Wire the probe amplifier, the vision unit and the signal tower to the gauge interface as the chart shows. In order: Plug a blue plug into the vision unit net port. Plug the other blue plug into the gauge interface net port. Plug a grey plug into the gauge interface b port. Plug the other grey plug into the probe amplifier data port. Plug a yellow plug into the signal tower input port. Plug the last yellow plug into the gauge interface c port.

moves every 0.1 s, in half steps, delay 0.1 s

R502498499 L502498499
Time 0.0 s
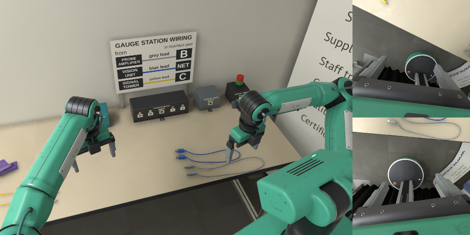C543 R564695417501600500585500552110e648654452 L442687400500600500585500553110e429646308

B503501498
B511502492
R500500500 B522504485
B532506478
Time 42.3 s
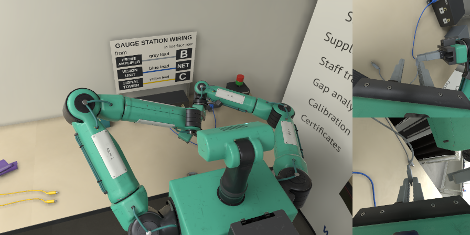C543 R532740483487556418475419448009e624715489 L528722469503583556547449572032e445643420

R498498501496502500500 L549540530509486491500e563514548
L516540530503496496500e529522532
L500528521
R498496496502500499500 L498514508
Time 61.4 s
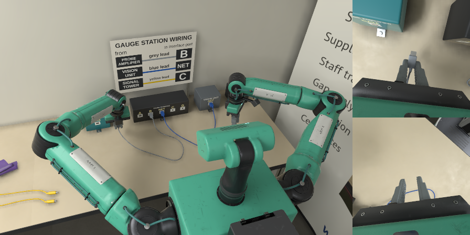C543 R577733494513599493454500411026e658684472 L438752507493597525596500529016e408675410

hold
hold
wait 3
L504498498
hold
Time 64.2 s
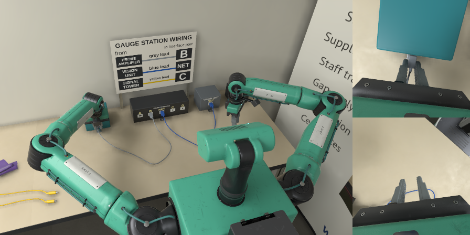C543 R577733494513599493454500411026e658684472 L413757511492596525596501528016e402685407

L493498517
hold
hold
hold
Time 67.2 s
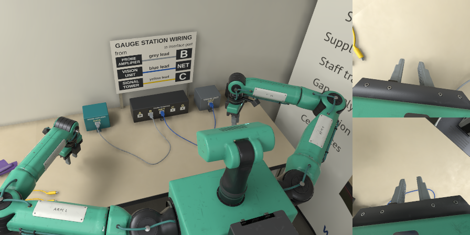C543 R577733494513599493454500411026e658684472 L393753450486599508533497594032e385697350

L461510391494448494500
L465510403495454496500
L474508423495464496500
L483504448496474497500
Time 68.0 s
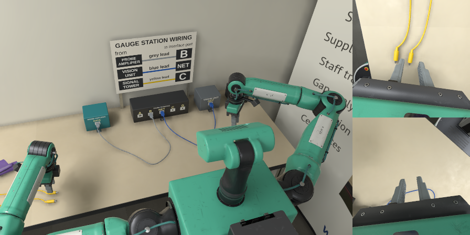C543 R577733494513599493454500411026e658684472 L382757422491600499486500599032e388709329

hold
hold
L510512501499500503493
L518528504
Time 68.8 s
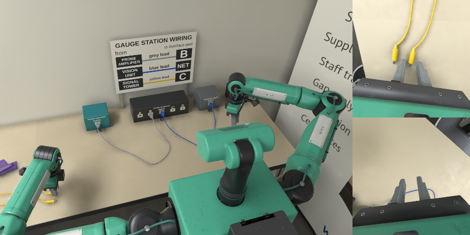C543 R577733494513599493454500411026e658684472 L385765422490599498486500599025e388709330

L502506499
hold
hold
hold
R502500499500500500506 L502496499500500500475
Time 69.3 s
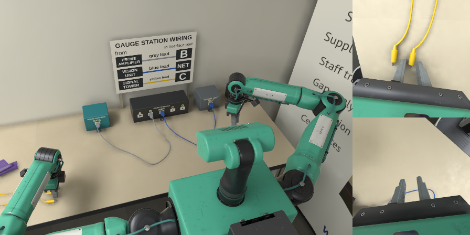C543 R577733494513599493454500411026e658684472 L385766423490599498486500599025e388709330

hold
hold
hold
R493496492503496501500
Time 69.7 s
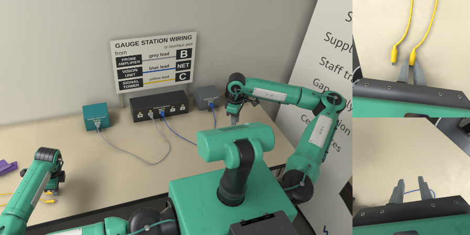C543 R577733494513599493454500411032e658684472 L385766423490599498486500599011e388709330

R476494486505488502500
R453492476510478501500 L501488497
R425490463514468501500e441474525 L501470497
R405486456520460503500e422466529 L512450505499498498500
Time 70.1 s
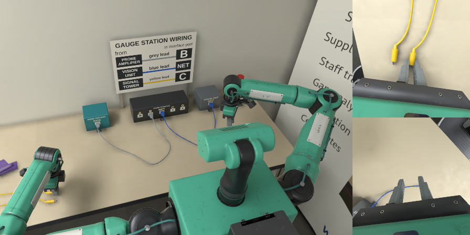C543 R566732490513599502469506405032e651681476 L385763423490599498486500599011e388709330

R394484448523454504500e412466530 L530432513493492495500
R392484448523452504500e403468528 L557436526484484491500
R392486449521452505500e396470523 L588456541475476484500e490432602
R390486449521452505500e395470516 L608474548469470481500e494426617
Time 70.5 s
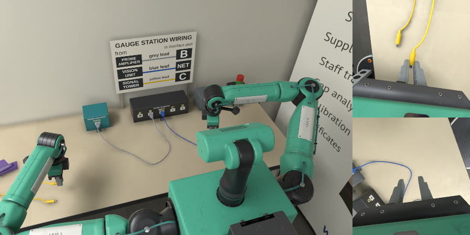C543 R542728479507597522503522403032e630673482 L397752428498599487476512596011e386700343

R389484447521452505500e389470510 L615480551468468479500e503434622
R388482445523452504500e390472503 L617484552470468478500e509448620
R388482445523452504500e391476496 L615482551470468478500e518460616
R387482443521450505500e394480490 L617482552470468478500e523470613
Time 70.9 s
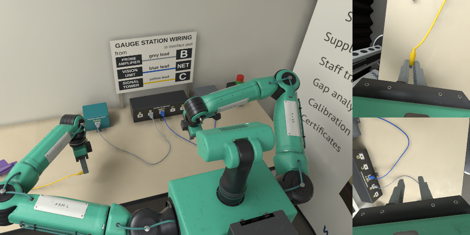C543 R517725468494592538537538415032e605667482 L422748440519592465458539582011e388688369

R387480443521450505500 L617482555470468478500e527478608
R387480443522452506500 L618482556470468478500e531488602
R386482446523452505500 L618480556470468478500e533494594
R392494457521454505500 L616480557470466478500e535502588
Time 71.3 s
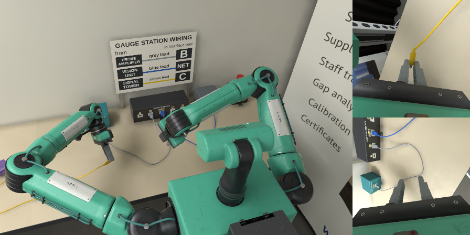C543 R491722456476585548563551441032e583662477 L447744452542577452449564558011e395684391

R400516475516462505500 L613480557472466479500e534508579
R424534498511474503500 L601482552475472479500
R452542517 L580486543480478484500
R476536522 L558490530485482490500
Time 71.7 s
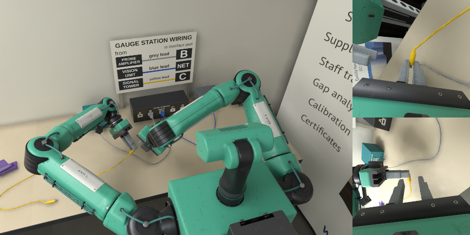C543 R474728454465580549573556460032e570667475 L468740463562560449450580534011e401686406

R490522515501500502500 L536492517492488493500
R498508505 L520496507495494496500
hold
R503500501
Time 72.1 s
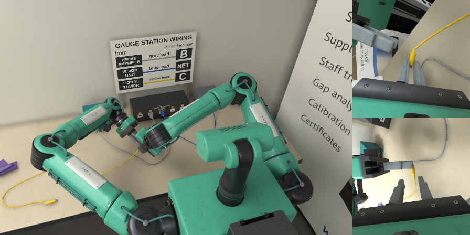C543 R472732456465580549572556460032e569669476 L473740466566556450451583527011e403688409

hold
hold
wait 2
R506496499
hold
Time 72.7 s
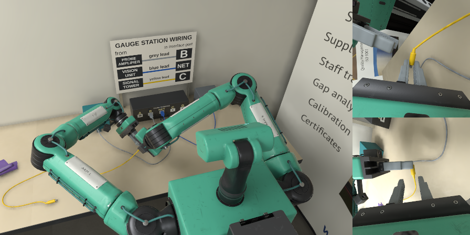C543 R473732457465580549572556460032e570669476 L473740466566556450451583527011e403688409

R504498500
hold
hold
R500510504
R497524511500502500500
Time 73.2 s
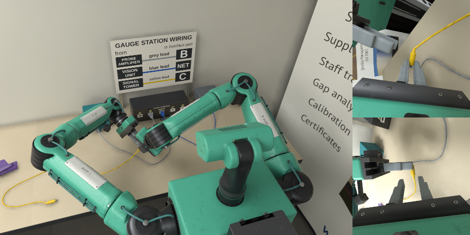C543 R473732457465580549572556460032e570669477 L473740466566556450451583527011e403688409

R495532516
R493532517
R493528515498500501500
R492522511
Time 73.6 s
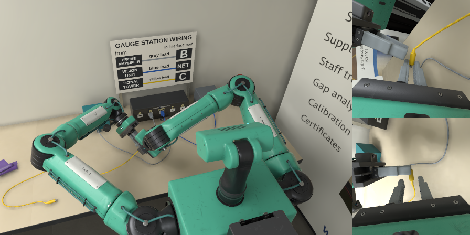C543 R471738460466580549572556459032e568673478 L473740466566556450451583527011e403688409

R496514509
R498508505
hold
R502500499
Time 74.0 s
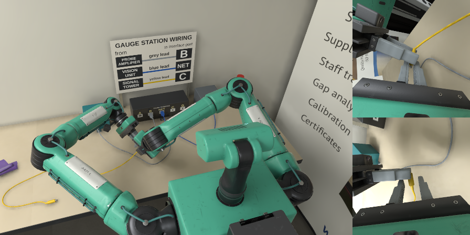C543 R470742463465580548572556459032e568676479 L473740466566556450451583527011e403688409

hold
hold
R502498499500500500468
hold
hold
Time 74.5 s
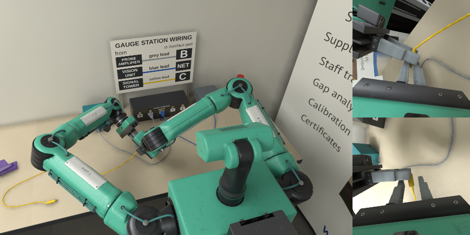C543 R470742463465580548572556459015e568676479 L473740466566556450451583527011e403688409

hold
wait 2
L504498498500500500515
hold
hold
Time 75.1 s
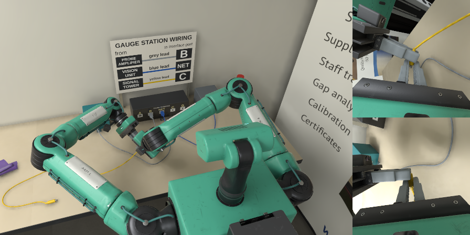C543 R470742463465580548572556459011e568676479 L473740466566556450451583527025e403688409

hold
L496492505
L487484514
R511498503 L481476520503500505500
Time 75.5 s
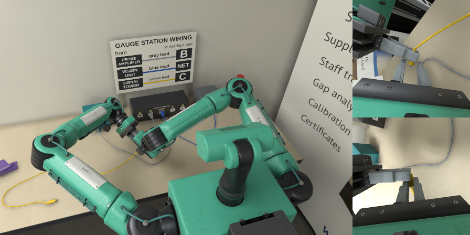C543 R470742463465580548572556459011e568676479 L472739466566556450451583527026e403688409

R528498514501496497500 L479472516508500514500e509474504
R552498528499492494500 L485476506513500525500e509458495
R577498545500488491500 L492488498518500538500e509448488
R595500557499486489500 L496496489522502545500e511442483
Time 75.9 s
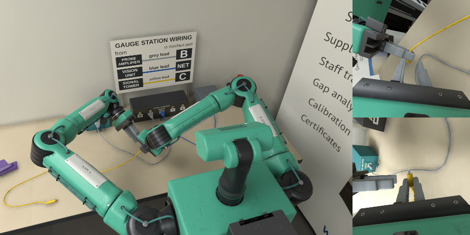C543 R477742467466582547575553462011e579675482 L468734469558567454441573533026e405679407

R604500564499486489500 L498496483523502547500
R606500565499484487500 L497496479524500548500
R606500565499484487500e622502506 L497496479526500547500
R607500567499484487500e620504498 L499494478522502545500
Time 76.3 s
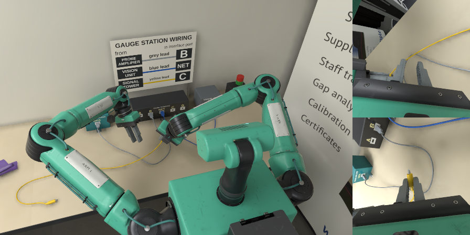C543 R500743481468585542584546471011e606676486 L467734466529590469420541544026e407666401

R608500568499484487500e619510492 L499494478521502543500
R606502569499484487500e613514486 L500494484518502538500
R605500570499484487500e608516480 L499494487514500529500
R601500572499484485500e595516478 L500494491510500518500
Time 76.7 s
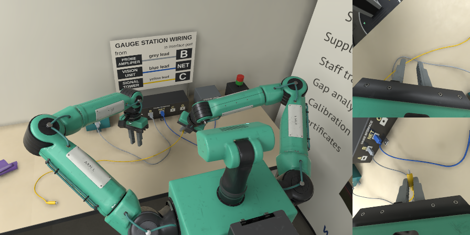C543 R523743496471588537591538482011e632678483 L466733462500599483413509548026e412655399

R600500575499480482500e582518475 L499496494506500511500
R597500577498476480500e569516476
R596502580497474479500e556514478 L501500497501500502500
R596500580499474478500 L501498497
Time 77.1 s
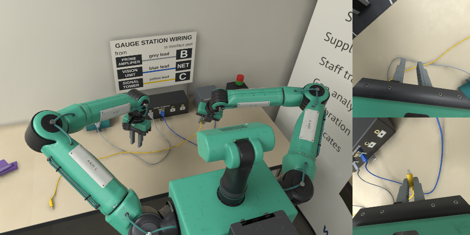C543 R545744513477592531597525496011e649681477 L466732461493599487412501548026e413653398

R594500581500474479500
R594500583500474479500
R594502583499474478500
R588508582498476480500e506508499
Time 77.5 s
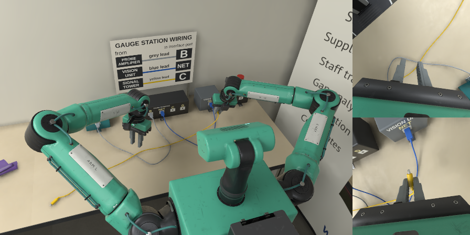C543 R566744531486595527598510516011e656685474 L466732461493599487412500548026e413653398

R584516582500480484500e501508502
R567522573500486488500
R548528554
R526522536
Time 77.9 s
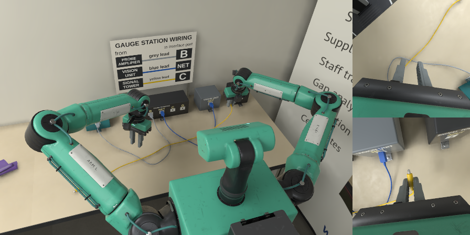C543 R583749548492597523596501529011e657688474 L466732461493599487412500548026e413653398

R513512520
R504504507
hold
R501498497
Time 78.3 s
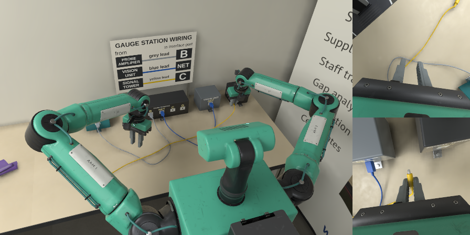C543 R585752552493597524596500529011e656689475 L466732461493599487412500548026e413653398

hold
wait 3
R496496497 L498500496
R495496496
hold
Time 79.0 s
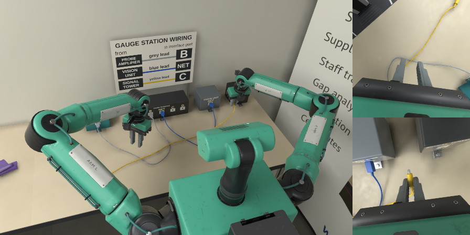C543 R585752552493597524596500529011e656689475 L466733461493599487412500548026e413654398

hold
hold
R512502505
R527506512
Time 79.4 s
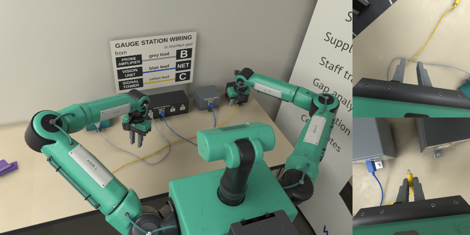C543 R586752553493597524596500529011e656689475 L466733461493599487412500548026e413654398

R546512522499498498500
R560516531
R562518534499500498500
R555518534499500498500
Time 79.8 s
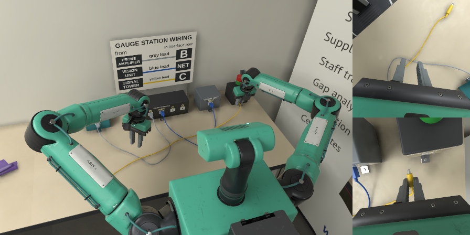C543 R598756559493597523596500529011e659693474 L466733461493599487412500548026e413654398

R539514529
R521512522
R508508514e485502510
R502502508e488496507
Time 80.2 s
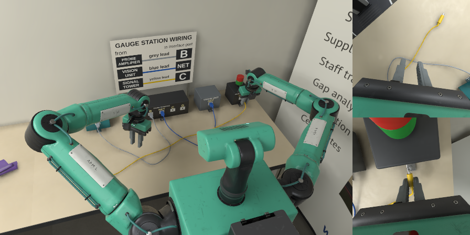C543 R604759565494597522596499530011e658694475 L466733461493599487412500548026e413654398

R500498504
hold
hold
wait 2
L496500497
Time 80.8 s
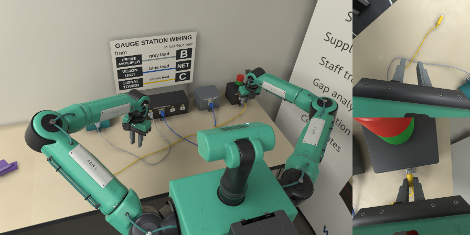C543 R604759566494597523596499530011e657694475 L466733461493599487412500548026e413654398

R497496504 L485508490500504500500
R494496510498500501500 L472518481500506500500e471532489
R492496514 L452530471500510500500e453552476
R493496515 L433542461500512500500e444558460
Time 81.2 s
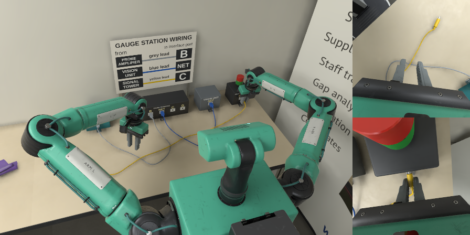C543 R603759567493597521596500530011e655694477 L460737458492599487415500552026e407660394

R494496515 L422550454500516500500e435574444
R494498515 L417552452500518500500e439578435
L418554454500516500500e444584431
L424550457500514500500
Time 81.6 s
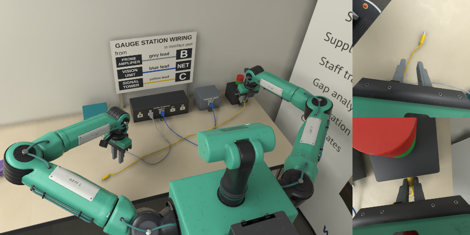C543 R603759569494598521596500530011e653695478 L442748448491599488422500562026e393676380

L440538465500512500500
L459526475501510502500
L476516486
L487508493500502500500
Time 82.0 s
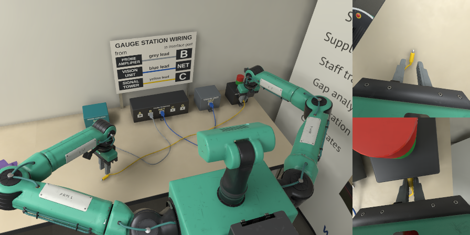C543 R603759569494598521596500529011e653695478 L432755442490599489426500568026e389684370

L494502497
L499500498
hold
hold
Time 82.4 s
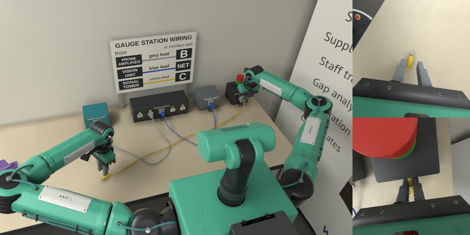C543 R603759569494598521596500529011e653695478 L431755442490599489427500568026e389685369

hold
hold
hold
L501500502
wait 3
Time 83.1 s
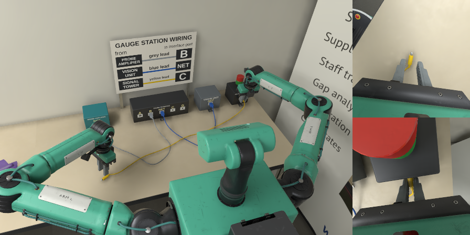C543 R603759569494598521596500529011e653695478 L432755442490599489427500568026e389685370

R497496504 L503510501e500508509
R498496501 L504524503e499520514
R499496498 L505532504e498522517
R500496496 L504534503
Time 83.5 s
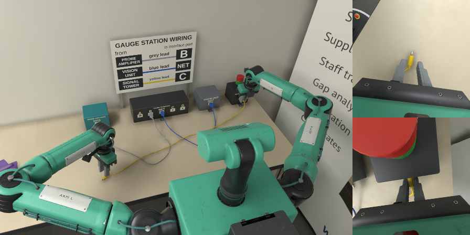C543 R603759569494597521596500529011e653695478 L432760443490599489427500568026e388688372

R501496493503500501500 L504530498500498500500
L503524496
L501516497501500502500
L501510497
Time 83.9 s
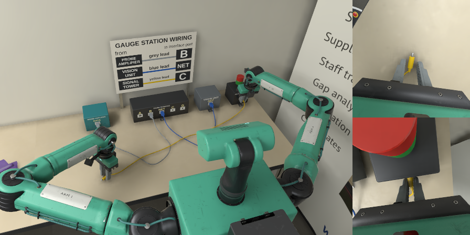C543 R603759569494597523596500529011e654694477 L433766443490599489426500567026e388690373

hold
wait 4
L500498496
hold
L500498496
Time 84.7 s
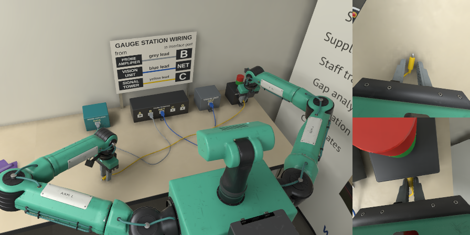C543 R603759569493597523596500529011e655694477 L433766443490599489426500568026e388690373

hold
hold
R501496493500500500521 L501498497500500500474
hold
hold
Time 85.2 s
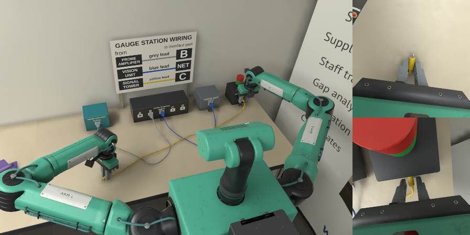C543 R603759568493597523596500529032e655694477 L433766443490599489426500568011e388690373

hold
R501496497
R503480489
R508462477 L499494498
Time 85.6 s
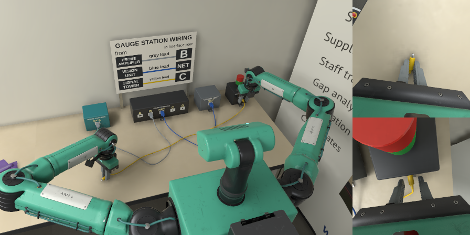C543 R603758568493597523596500529032e656694476 L433766443490599489426500568011e388690373

R514442456498506501500 L501478497
R521432434496516500500 L502460499500502500500
R531434410495528498500 L510442510500508500500
R535444394493540499500 L521434525500518500500
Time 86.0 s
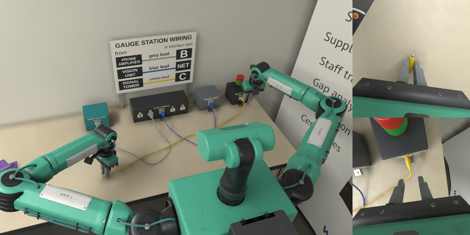C543 R607745554496598521598500518032e666689468 L433758444490599489428500569011e388688373

R539450388491544500500e559484445 L534450541500534500500e522462552
R537452393491542500500e551488447 L543470554501548502500
R529460411493536499500e539496458 L550484562501554502500
R522470431493528499500e524500473 L552490565501556502500
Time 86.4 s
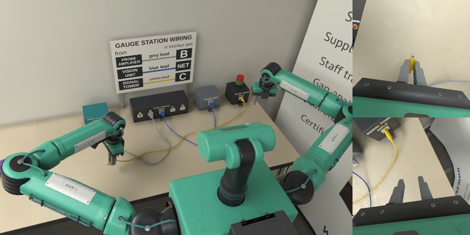C543 R614735532501598517599501488032e678687456 L443751455486599493454500589011e394680386

R513482457495516498500 L553490567502556499500
R505490477497508499500 L553490567502554499500
R501494490 L553490567503554501500
L553490564503556501500
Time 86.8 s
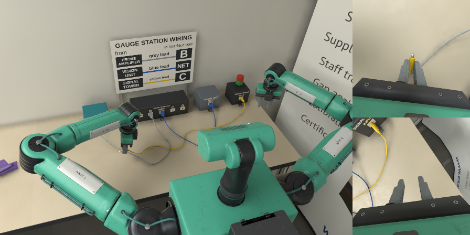C543 R616732526503599515598500479032e680687453 L454749470483599500495499600011e402678402

L555490563502556499500e541494562
L554490566502554499500e544494560
L554488566503556501500
L554490566503556501500
